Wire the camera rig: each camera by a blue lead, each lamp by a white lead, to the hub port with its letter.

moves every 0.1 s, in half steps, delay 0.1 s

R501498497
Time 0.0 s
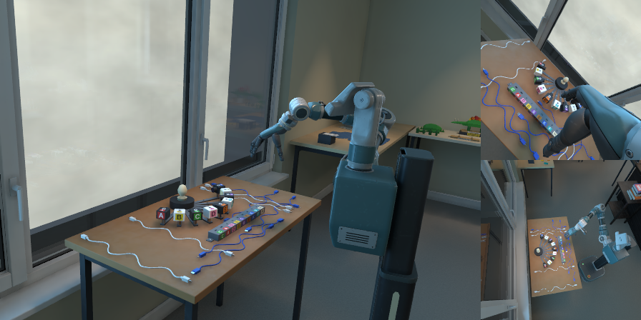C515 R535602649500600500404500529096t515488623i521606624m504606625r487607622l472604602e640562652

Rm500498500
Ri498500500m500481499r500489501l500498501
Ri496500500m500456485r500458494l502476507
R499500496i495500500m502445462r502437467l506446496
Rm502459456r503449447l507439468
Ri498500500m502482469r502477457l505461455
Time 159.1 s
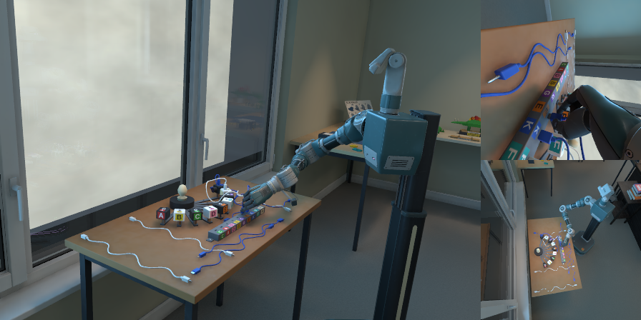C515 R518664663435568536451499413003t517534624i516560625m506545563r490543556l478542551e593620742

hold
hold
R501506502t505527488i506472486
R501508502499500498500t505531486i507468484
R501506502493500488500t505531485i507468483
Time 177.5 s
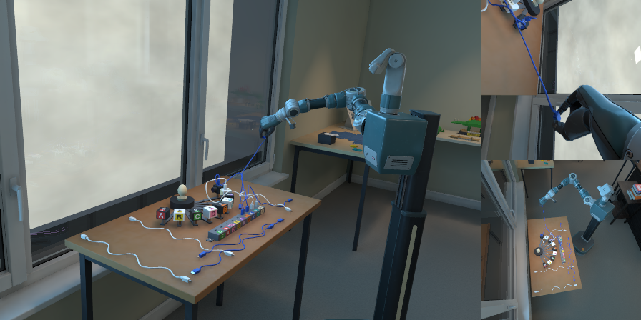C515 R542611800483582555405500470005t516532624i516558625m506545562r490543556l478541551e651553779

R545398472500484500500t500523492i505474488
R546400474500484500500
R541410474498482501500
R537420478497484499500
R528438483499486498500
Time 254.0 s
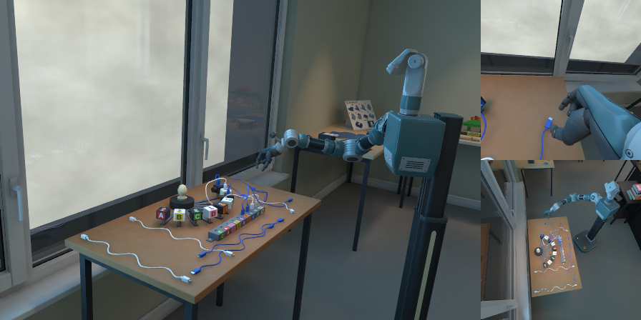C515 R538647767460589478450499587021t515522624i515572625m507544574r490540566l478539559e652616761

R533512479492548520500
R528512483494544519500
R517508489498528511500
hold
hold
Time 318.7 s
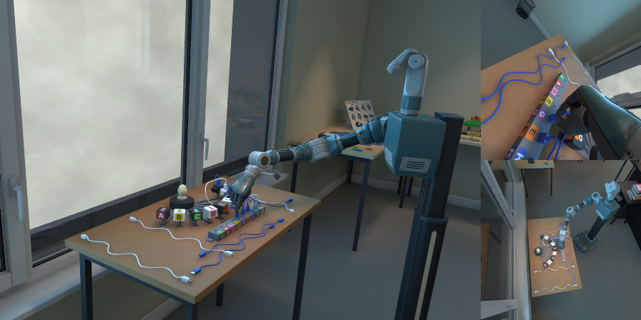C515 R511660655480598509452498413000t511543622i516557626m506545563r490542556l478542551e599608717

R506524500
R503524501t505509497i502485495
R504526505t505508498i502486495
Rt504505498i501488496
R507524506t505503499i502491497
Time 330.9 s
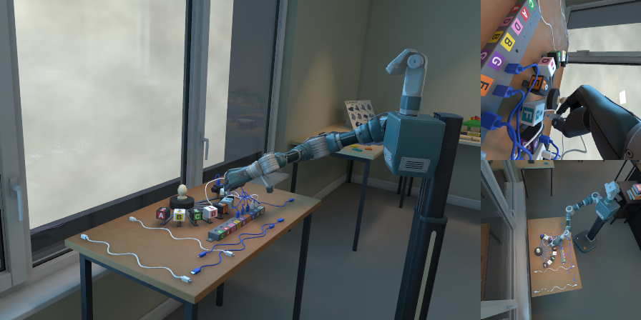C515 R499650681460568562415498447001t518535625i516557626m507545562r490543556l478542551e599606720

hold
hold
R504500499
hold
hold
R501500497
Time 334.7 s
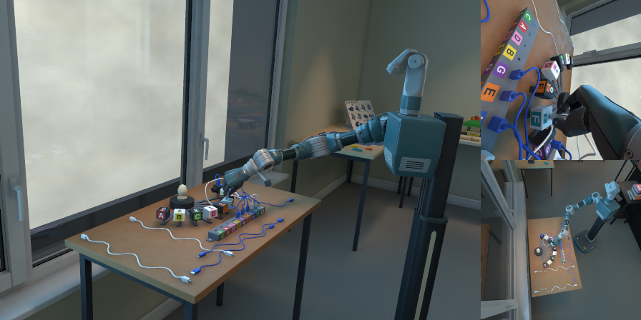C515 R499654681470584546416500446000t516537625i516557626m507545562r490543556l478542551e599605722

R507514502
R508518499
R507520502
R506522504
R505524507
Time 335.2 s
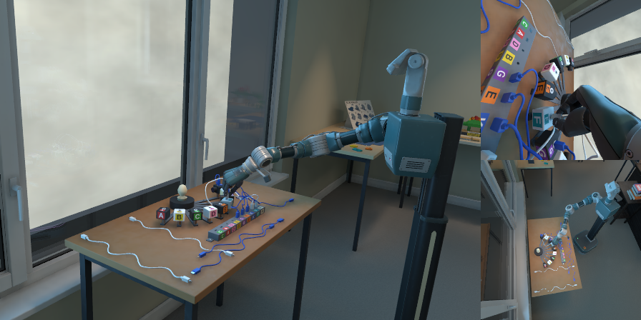C515 R499654681473588539416498445000t516537625i516557626m507545562r490543556l478542551e599605723

R507526506
R510526505
R511526502t504531485
R511526500
R508526499
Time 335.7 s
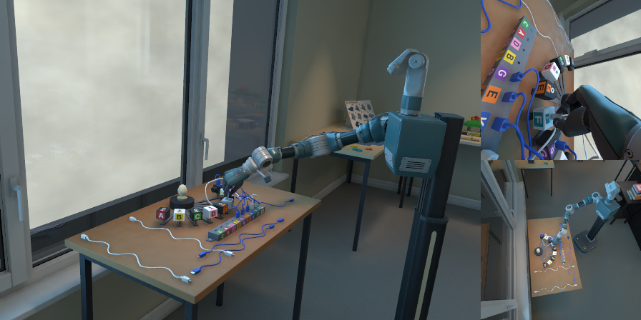C515 R499655681472588539416498445000t515537624i516558626m507545562r490543556l478542551e599605723

R506524500
R503524503
R501520504
R504518505
R507518506
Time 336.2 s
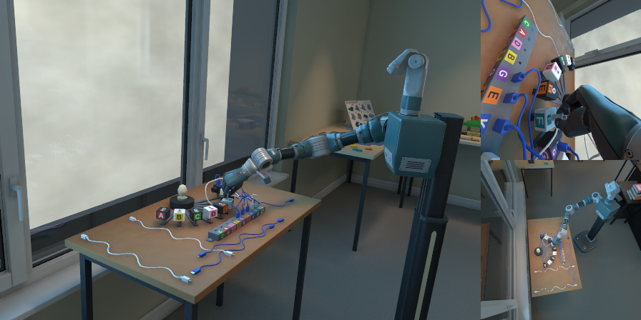C515 R499656681473588539416498445000t512538624i516558626m507545562r490543556l478542551e599606722

hold
R508518505
hold
hold
R504510500t506523491i505474489
R501504497t502508497i502491497
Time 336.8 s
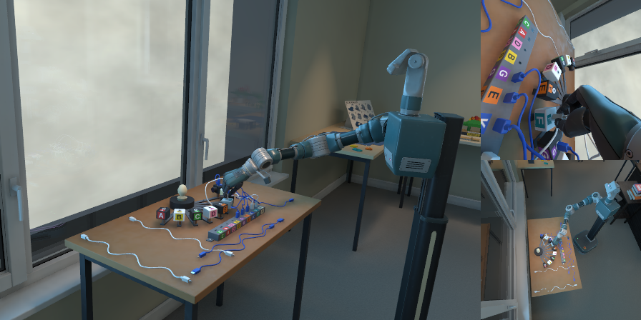C515 R499656681473588539416498445000t512538624i516558626m507545562r490543556l478542551e599606723

R501502497t500499500i500501500
R502502499501500497500t500499500
R504500499t500499500i499502500
R503492497t500498500i499502500
R506468493t501495500i500505499m500500502r500499501l500499501
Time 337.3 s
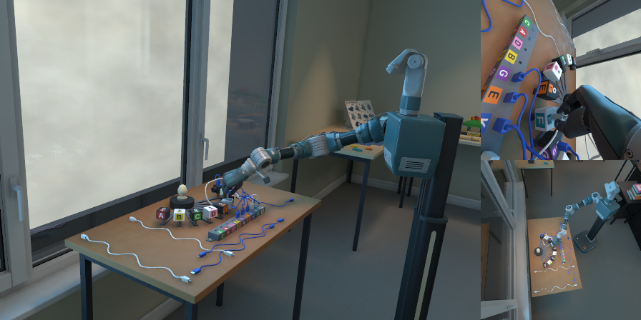C515 R499656681474588539416500446003t512535624i515561627m507545562r490543556l478542551e599605722

R510440488t502490500i500509499r500499502l501497503
R514410480m500499507r500499505l500499504
R522392475497498499500t502494500i500504499m500497506r500499504l501498504e489456515
R548398474494492496500m499499508r500499507l500499505
R575422472492486495500i500499500r500499505
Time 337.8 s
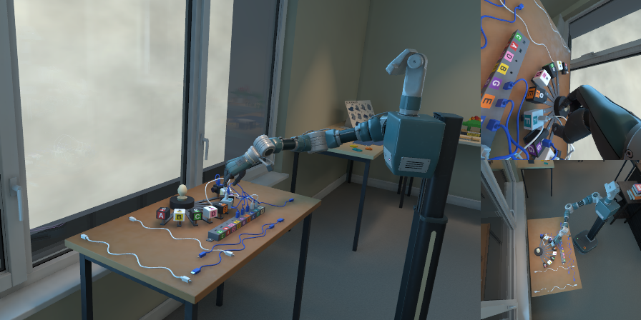C515 R502639677474588539417500445016t514526624i515570626m507543568r490541560l478540555e598599725

R596458460491484493500r500499504l500500503
R606486446493484492500m500500502r500500502
R598502442493484492500l501500501
R579504453493486492500m500500501e515510518
R546502474
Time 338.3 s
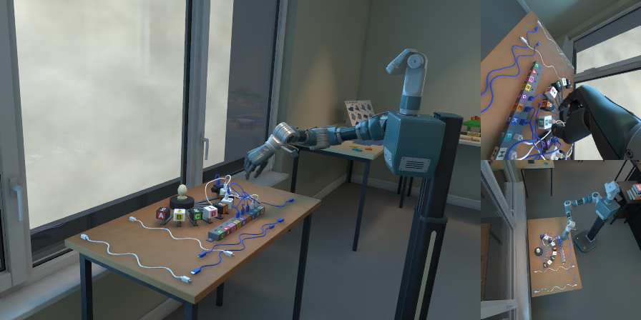C515 R525629666474592529425500434016t515525624i515569626m506543574r490540566l478539559e602599734

R517502489497496497500
hold
hold
B501500501
R503498497 B506498508
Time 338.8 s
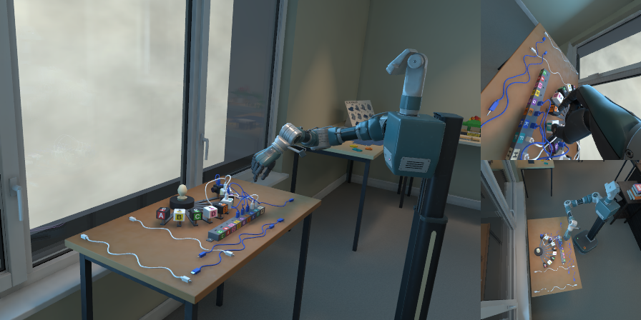C515 R531629663475594525428500431016t515525624i515569626m506543574r490540566l479539559e604599736

B515494521
B526491536
R496504500 B536488549
B543486558
B547484564
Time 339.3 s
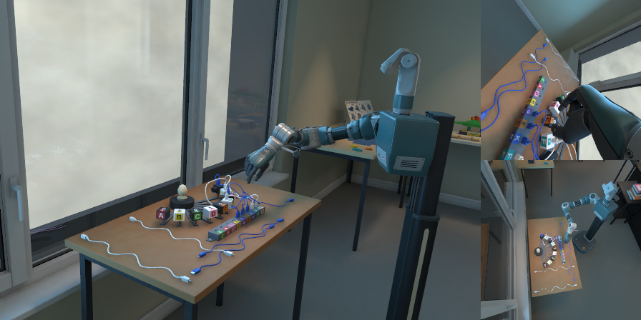C515 R522629654473594523434499424016t515525624i515569626m506543574r490540566l479539559e587599733

B548485565
B546486563
B541487556
B533489547
B524492534
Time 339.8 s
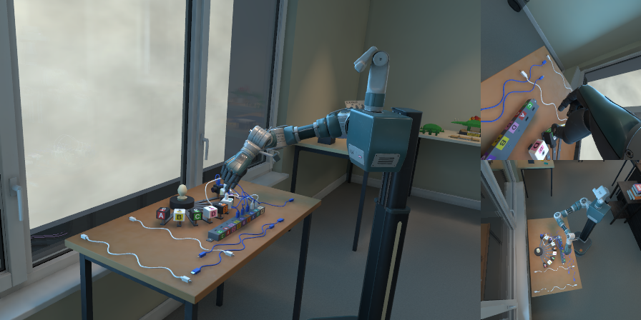C515 R500630627469594516453500412016t515525624i515569626m506543574r490540566l479539559e546599718

B513495519
hold
hold
hold
hold
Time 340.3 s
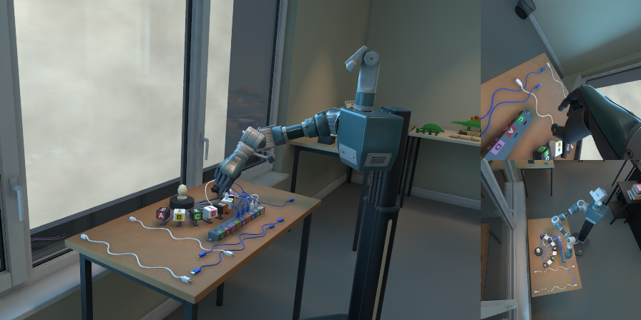C515 R497629618468594514459500409016t515525624i515569626m506543574r490540566l479539559e536599713

hold
hold
hold
hold
R506500504500492500500
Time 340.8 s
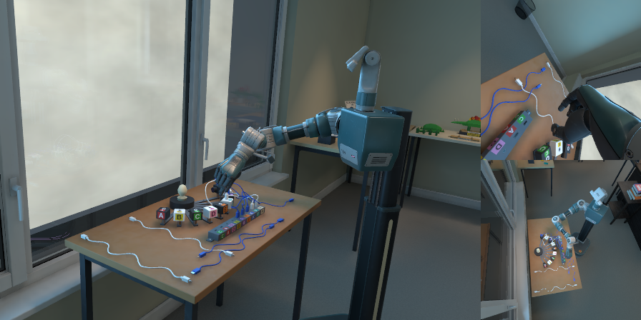C515 R496629618468594514459500409016t515525624i515569626m506543574r490540566l479539559e536599713

R511504513499480498500
R524508530499470496500
R538512544498464494500
R555520556499458492500
R571524565500454489500
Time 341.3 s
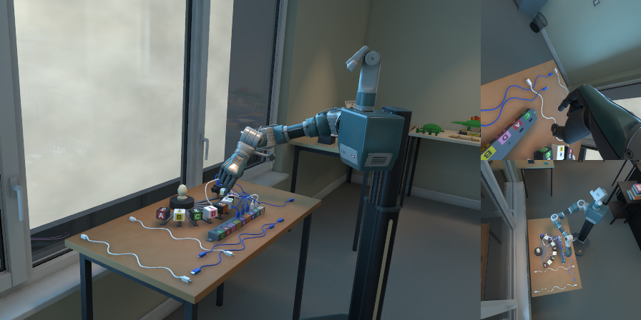C515 R501631624468594507478500402016t515525624i515569626m506543574r490540566l479539559e538599722

R586522570501452485500
R596516575500452483500
R603508575502456482500
R603502577506458481500
R600500580509460478500
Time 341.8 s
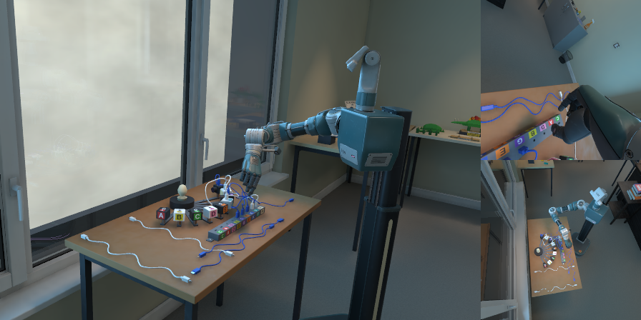C515 R523636643479598496519500402016t515525624i515569626m506543574r490540566l479539559e549598745

R592498587510462475500
R583500595511464472500
R573500603513466472500
R558500611517468472500
R543500616521470471500e536464538
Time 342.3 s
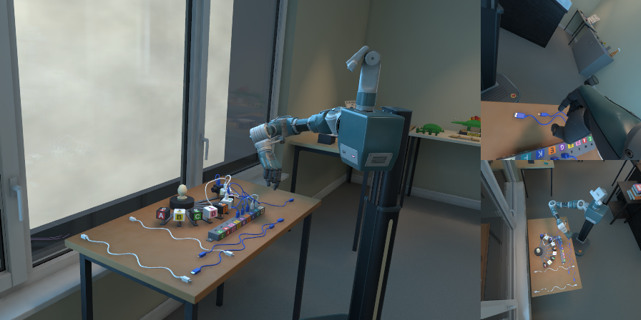C515 R546636667501600500551500414016t515525624i515569626m506543574r490540566l479539559e561592761

R534504620524472467500
R528508620528474466500
R526518614532476467500
R527532607535480468500
R532554592537482467500
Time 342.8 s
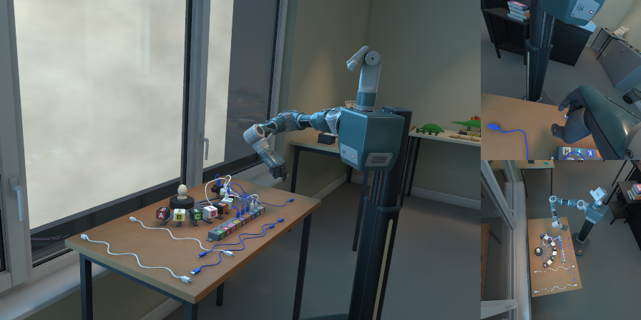C515 R556638699525594524570500429016t515525624i515569626m506543574r490540566l479539559e569586768

R536574578537486467500
R531586555534490472500
R524588536528492479500
R516576520519494487500
R511556511509498495500
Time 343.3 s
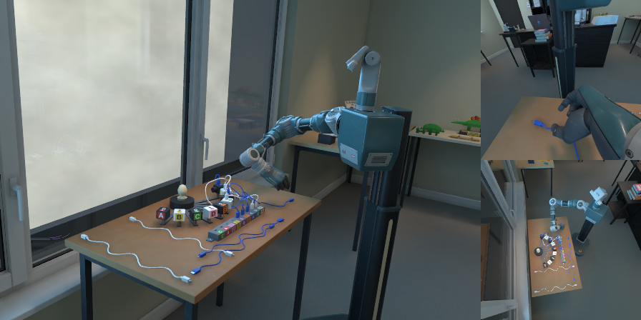C515 R564656718543574552578499437016t515525624i515569626m506543574r490540566l479539559e568594765

R508530504
R504510500
hold
hold
hold
hold
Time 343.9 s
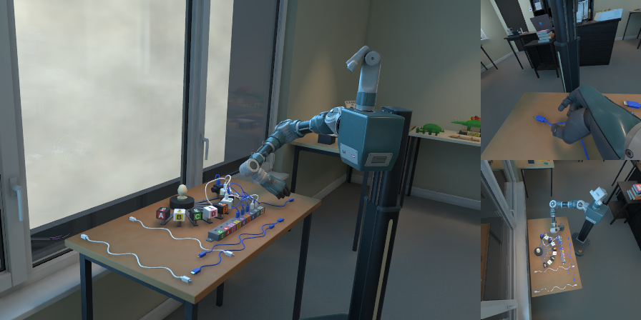C515 R565664720544571555578500438016t515525624i515569626m506543574r490540566l479539559e567598763

R522508519499500498500
R540518538499502496500
R547528546499504496500
R541530540497504497500
R527530526497502497500
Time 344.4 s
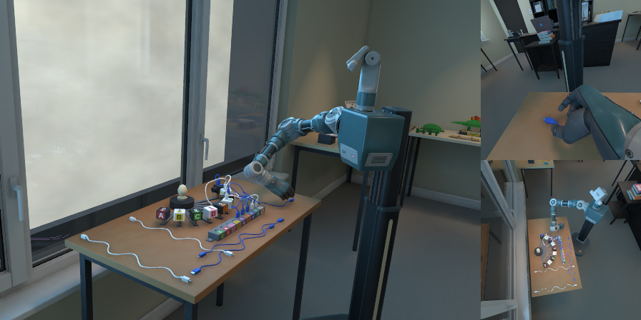C515 R572668727547571553577497436016t515525624i515569626m506543574r490540566l479539559e572595767

R516528513497502497500
R506524504
R504518499
R501514497
R502510499e494502496
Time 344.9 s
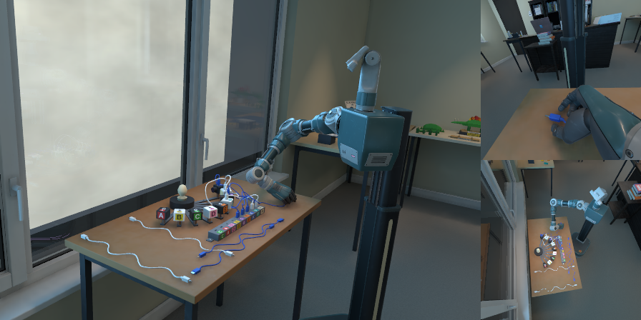C515 R575674730549571551576495435016t515525624i515569626m506543574r490540566l479539559e573597767

R503508501e495498498
hold
Rt496499501
Rt495499501l500500501
R504504500t496500501i500497500
Rt496504500i499495500
R505504502t497505500i500495500
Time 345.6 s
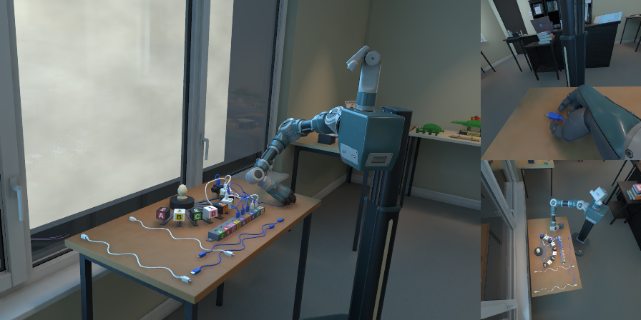C515 R574675730548571552576495435015t518526625i516569626m506543574r490540566l479539560e572597767

Ri500494500
R505506502t496505500i500493500
Rt496505500i500493500
R505508502t496506499i500492499
Rt497507499i501491499
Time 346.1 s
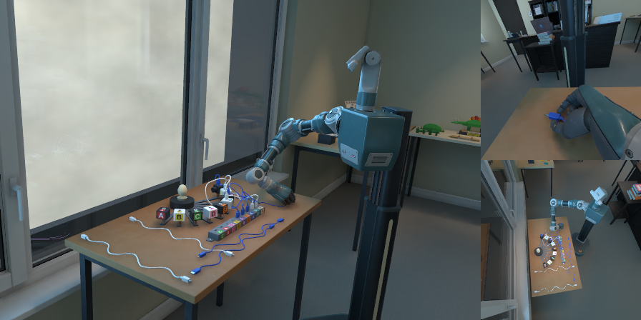C515 R575675730549571551576495435007t518531625i516563627m506543574r490540566l479539560e573597767

Rt497506499i501491499
Rt497501500i500494499
Rt498510497i502486496m500500499r500500499l500500499
Rt499520493i503477491m500500497r500500497l500500497
Rt500526489i505471487l501500497
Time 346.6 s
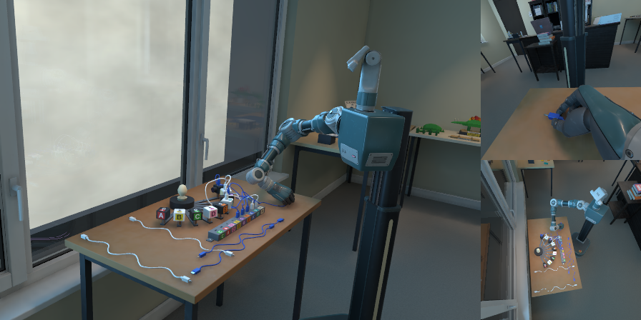C515 R575675730549571551576494435001t518535625i516559627m506543574r490540566l479539560e573597767

Rm500500497r500500497
Rm500500497r500500497l501501497
Rm500500497
Rm500500497r500500497l500500498
R500494500m500500497r500500497l500500498
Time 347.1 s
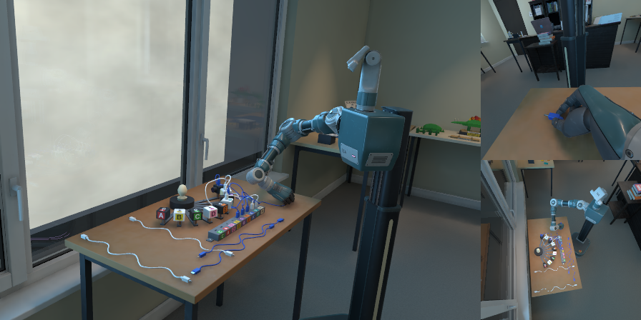C515 R575675730549570551576494435000t518536625i516557626m506543569r491540561l479540555e573597767

R500472500
R502440499501502502500t500522491i505476489m500500497r499501497l500501498
R501412497501508502500t498515495i503483493m500500497l500501498
R496392501499516503500t498512496i502485495
R490380508497526503500t499515495i503483494m500501498r500501499l500501499
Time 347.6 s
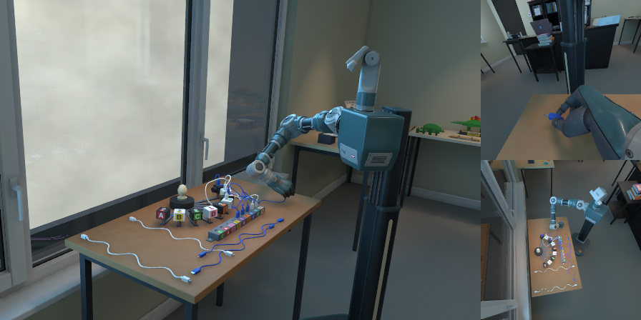C515 R575664730549571550575495434000t518536625i516557626m506544565r490541557l479541552e575590771

R483376513497536503500t500518494i503480493r500502499
R481376511496544506500t501520493i504477491m500501499
R481382505495548508500t502522491i505475489
R484396497494548513500t502525490i505473488
R489414487495550515500t502526489i505473487
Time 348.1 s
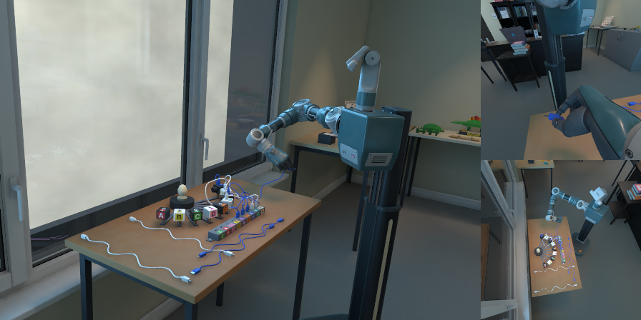C515 R571633732558576530550496413000t517536625i516557627m506545563r490543556l478542551e589570779

R493432477496550517500e570452510
R496452465497548520500
R496468455496546525500
R488480445499546526500t502524490i505475489
R478490440500544530500t502526489i505473488
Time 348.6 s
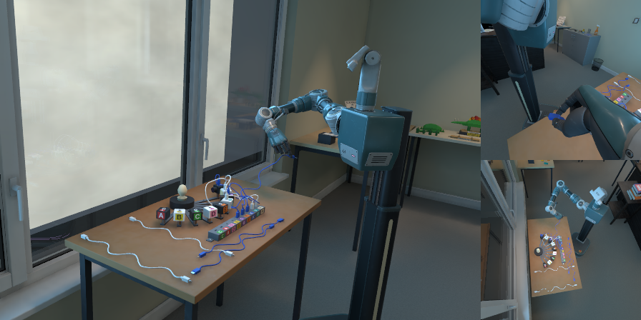C515 R568617724551586502509497400000t517536625i516557626m506545563r490543556l478542551e607557782

R460496438504540533500
R440498437505538537500
R419498436508536538500
R404500438511534536500
R395502441514530537500
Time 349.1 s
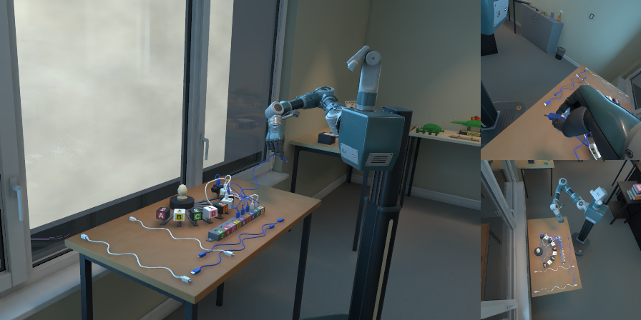C515 R554616708522597492474498404000t517536625i516557627m506545563r490543556l478542551e612555782

R391506443514526537500
R390514441516524537500
R393522437518522536500
R396528432520520537500
R401532428523518538500
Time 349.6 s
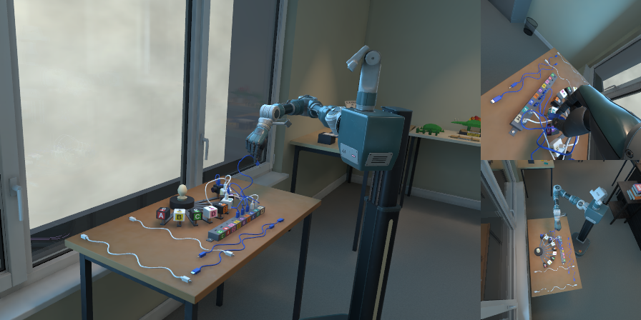C515 R525619693490599503453498412000t517536625i516557627m506545563r490543556l478542551e589569779

R407540422524516540500
R415550416526516541500
R430562415529516543500e407594400
R444572418531514544500e427590397
R462576433531510542500
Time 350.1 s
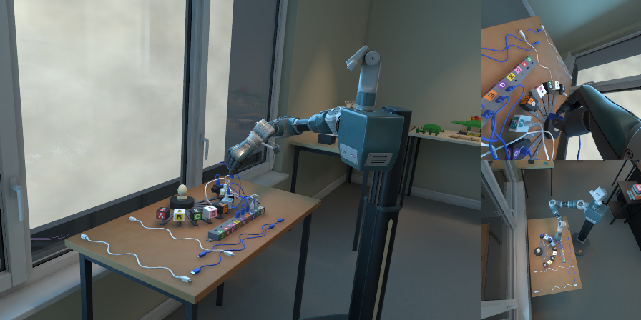C515 R501630674460588527441498419000t517536625i516557627m506545563r490543556l478542551e560595759

R483580455528506534500
R496570478520504525500
R501552491t503522491i504476489
R503530497504500505500t503520493i504478491
Rt501513496i502485495r500501499l500500499
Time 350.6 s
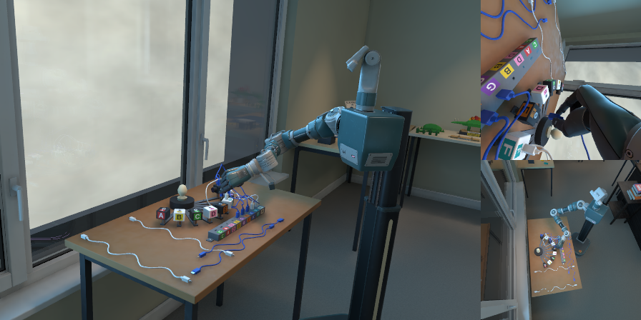C515 R495647665442568544437497422000t518536625i516557627m506545563r490543556l478542551e555611743

Ri503486495
R501500497
Ri502486495
hold
hold
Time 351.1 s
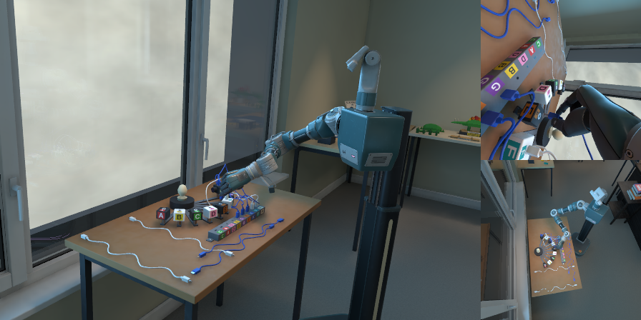C515 R494649665441568544437497422001t519535625i517557627m506545563r490544555l478542550e555612743

hold
R503502501502504495500
R501506502505508492500
R499506503507510489500
R499506503505510490500
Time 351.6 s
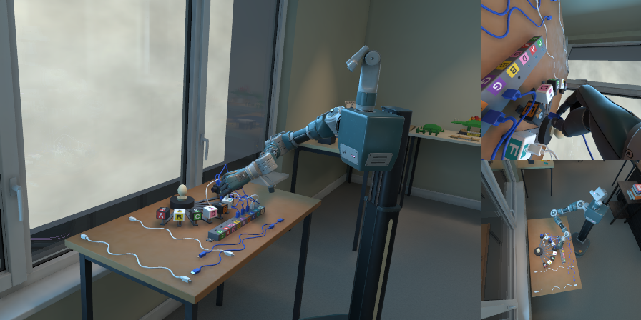C515 R495649665445569547435500424001t519535625i516557626m506545563r490544555l478542550e554612741

R499504503504506494500
R499504503
R499504503t498513496
R496504501
R496502501
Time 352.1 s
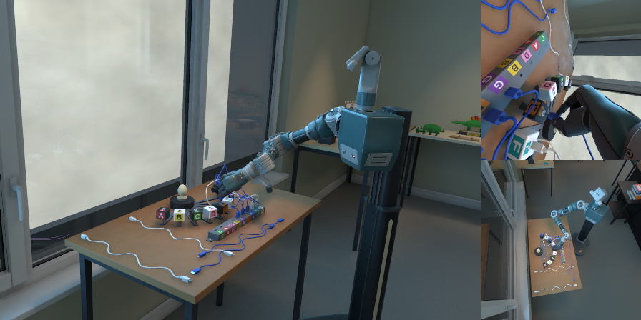C515 R494651666450570552432506427001t519535625i516557626m506545563r490544555l478542550e553612739

R496502500
R499502498
R503502497
R506502498
R508502499t500515495i502485495l500500501
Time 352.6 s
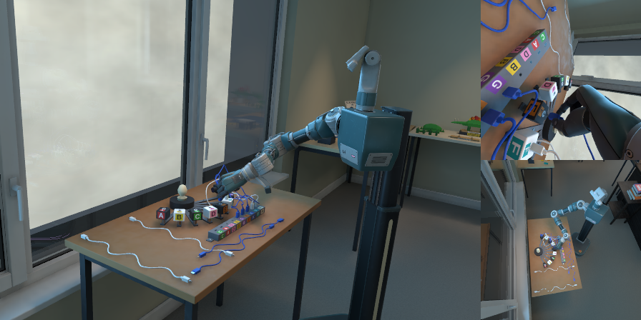C515 R493652666450570552432506427001t518535625i516557626m506545563r490544555l478542550e553613739

R507504502t500517494i503482493r500500501
Rt501520493i504480492
R503504501t501521492i504477491
R504506500t501524490i504475489l501500500
Rt503526489i501472487
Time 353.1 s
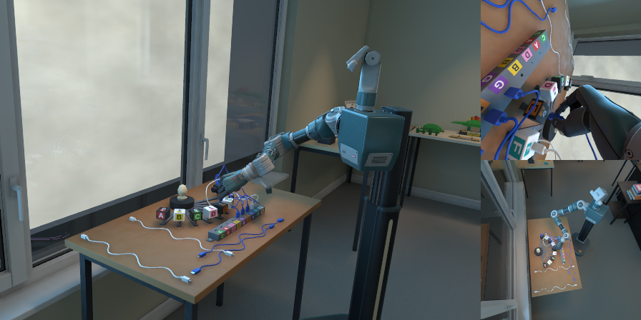C515 R493652666450570551432505427000t517536625i520557627m506545563r490543556l478542551e553613739

Rt506525490i503472487
hold
Rt507525489
hold
hold
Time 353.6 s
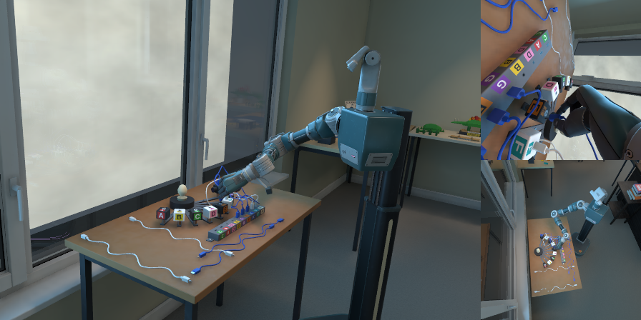C515 R494652666450570552432506427000t515536624i516557627m506545563r490544556l478542551e554613739

R502496499
R504492499t507526489i505473488
R504490499
R502490499t504519493i504480492r500500499
Rt500512496i502486495
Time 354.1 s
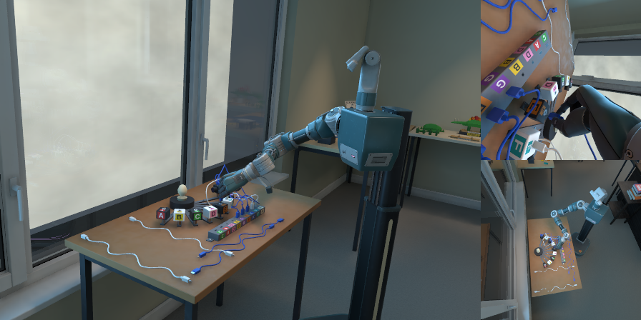C515 R494651666450570552432506427000t520537624i516557627m506545563r490544556l478542551e554613739

Ri501485495
Rt498512496i499484494
Ri501485495
hold
R503498497499498498500
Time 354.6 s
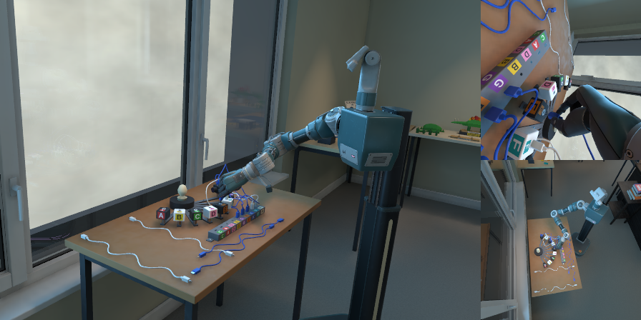C515 R494651667450570552432506427000t521536624i516558627m506545563r490543556l478542551e553612740

R504496499495494493500
R502496499494490489500
R503496501493486488500
R502496499493486486500
R502494499493488486500t498512497
